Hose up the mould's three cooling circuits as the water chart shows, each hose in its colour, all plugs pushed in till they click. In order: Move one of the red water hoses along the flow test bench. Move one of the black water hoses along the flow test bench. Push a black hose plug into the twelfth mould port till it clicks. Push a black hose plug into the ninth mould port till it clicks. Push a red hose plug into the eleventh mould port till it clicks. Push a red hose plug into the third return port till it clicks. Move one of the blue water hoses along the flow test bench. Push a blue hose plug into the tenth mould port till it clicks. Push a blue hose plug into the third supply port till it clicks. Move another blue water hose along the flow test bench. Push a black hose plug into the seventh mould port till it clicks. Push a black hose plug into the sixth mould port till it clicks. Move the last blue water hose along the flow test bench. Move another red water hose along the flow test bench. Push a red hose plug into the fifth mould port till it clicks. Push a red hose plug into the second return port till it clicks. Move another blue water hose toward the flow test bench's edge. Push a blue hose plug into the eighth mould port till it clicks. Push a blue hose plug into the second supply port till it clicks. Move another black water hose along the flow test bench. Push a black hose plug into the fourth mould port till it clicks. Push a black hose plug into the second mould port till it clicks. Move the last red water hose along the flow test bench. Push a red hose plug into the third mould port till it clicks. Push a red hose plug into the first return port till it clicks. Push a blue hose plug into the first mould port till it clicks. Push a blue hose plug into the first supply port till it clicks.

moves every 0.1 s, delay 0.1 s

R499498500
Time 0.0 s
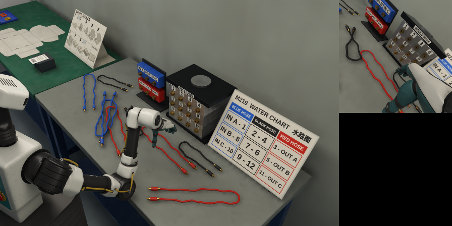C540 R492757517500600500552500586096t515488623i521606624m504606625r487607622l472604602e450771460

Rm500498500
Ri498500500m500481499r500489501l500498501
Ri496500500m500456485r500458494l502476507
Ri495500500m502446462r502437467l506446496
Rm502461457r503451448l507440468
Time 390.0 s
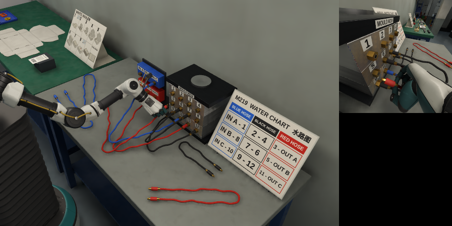C540 R493766573539586534566500425000t517535606i519555608m507545562r490543556l478542551e390740534

R508500499500505500500
R505498501500503500500
R501497501500502499500
R499497500
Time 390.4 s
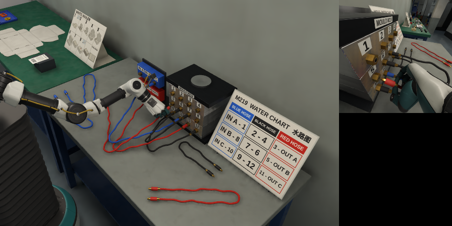C540 R497767573540586532562500421000t517535606i519555608m507545562r490543556l478542551e391737539

hold
hold
hold
R496497499
R494497498
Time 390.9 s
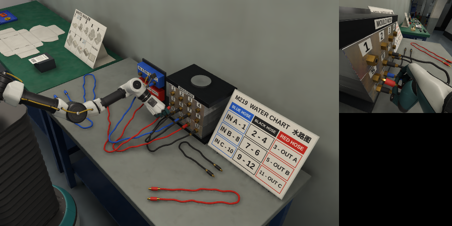C540 R497767573541586531561500421000t517535606i519555608m507545562r490543556l478542551e391737539

R496496499
R499496501
hold
hold
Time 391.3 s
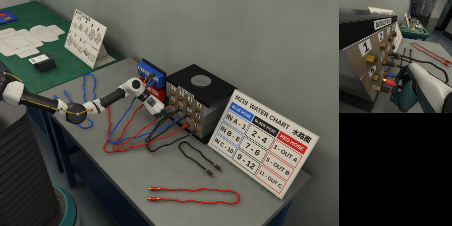C540 R496766573541586531561500421000t517535606i519555608m507545562r490543556l478542551e391738539

hold
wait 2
R500496500
R501496502
R501496503
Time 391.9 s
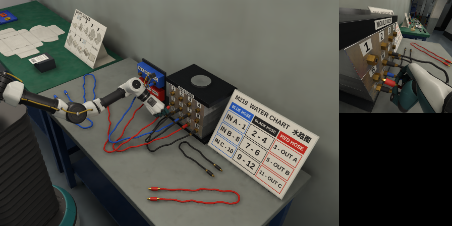C540 R497766573541586531561500421000t517535606i519555608m507545562r490543556l478542551e391737540

R500497502
R501496502
R502497503
R502497503t502511495i501490494
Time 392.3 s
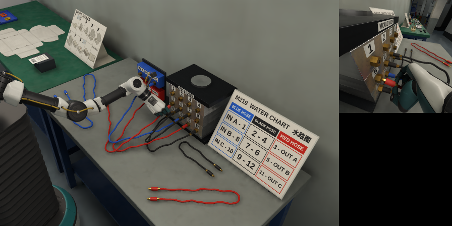C540 R498766574541586531561500421000t516535606i519555608m507545562r490543556l478542551e391736542

R501496503t503513494i502488493
R500493502t503515493i503487492
R499491502t504516491i504485490
R499489502t504518490i504483489
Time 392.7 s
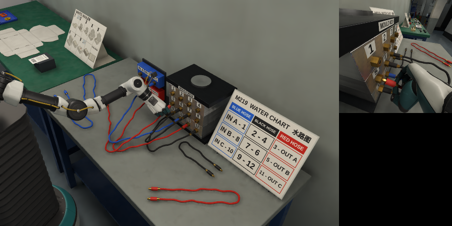C540 R498765574541586531561500421000t515536606i519555608m507545562r490543556l478542551e391735542

R499488502t504518489i504483488
R500488503
R500488503
hold
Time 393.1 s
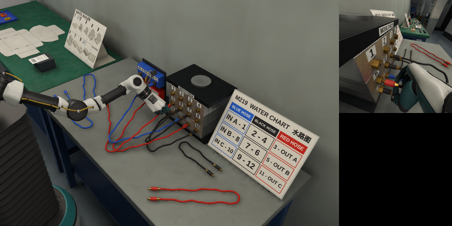C540 R498763574541586531561500421000t515536606i519555608m507545562r490543556l478542551e392735542

hold
hold
hold
R499493502
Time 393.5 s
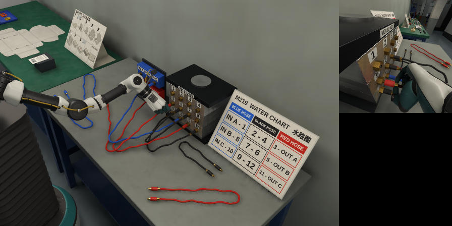C540 R498762574540586531561500421000t515536606i519555608m507545562r490543556l478542551e392735542

R499492504
R500492506
R501492508
R503493510
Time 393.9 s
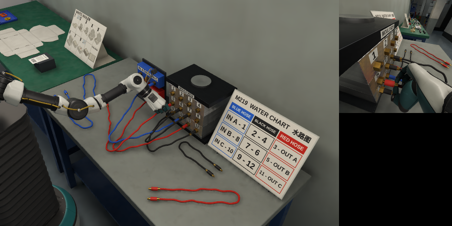C540 R498762575540586530560500420000t515536606i519556608m507545562r490543556l478542551e392734543

R504493512
R504494513
R504494513
R504493512
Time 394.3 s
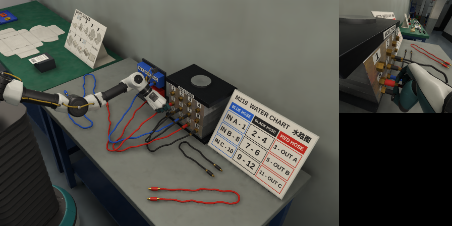C540 R499762576540586530560500420000t515537606i518556608m507545562r490543556l478542551e392732547

R504493511
R502493507
R501494503
R500494502
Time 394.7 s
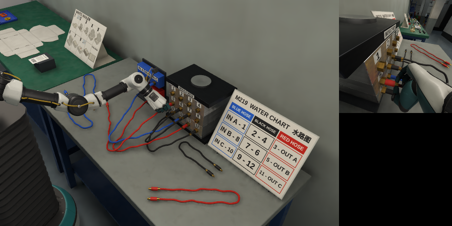C540 R499762576541586531560500420000t515537606i518556608m507545562r490543556l478542551e392732546

hold
hold
R500495502t505517490
R499497501t504512493i503488492m500499503r500499502l500499501
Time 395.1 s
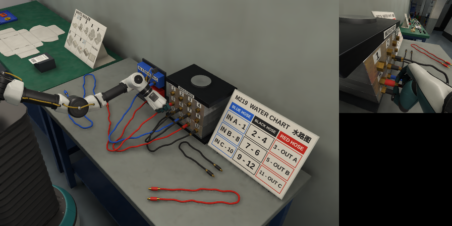C540 R499762576541586531560500420000t515537606i518556608m507545562r490543556l478542551e392733545

R498497500t503501498i501499497m500498507r500499504l501498506
R497494500t502494502i499507500m500499507r501497507l501498505
R494482497t502492502i499508500m500500508r500498508l500499503
R489470495500499500500t501492503i499508501r500499505l500500502
